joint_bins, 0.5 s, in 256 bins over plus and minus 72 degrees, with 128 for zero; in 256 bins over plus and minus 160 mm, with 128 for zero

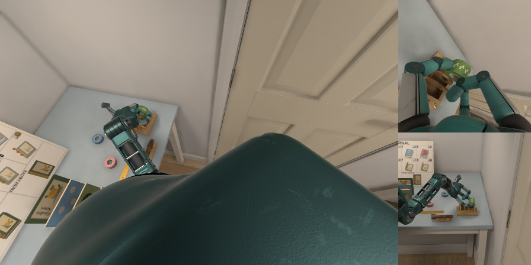R joints 9 14 99 -7 -68 95, 573 -195 84, 35 -78 -51, -64 -60 48, 41, tips 0 -33 145, -19 -11 99, -28 16 152. Torso joints 673. Base. Camera 74 -46 728, 32 -33 -89, -72 -69 0

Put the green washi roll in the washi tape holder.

128 126 121 128 137 129 45 128 128 128 128 128 128 128 128 128 128 128 128 128
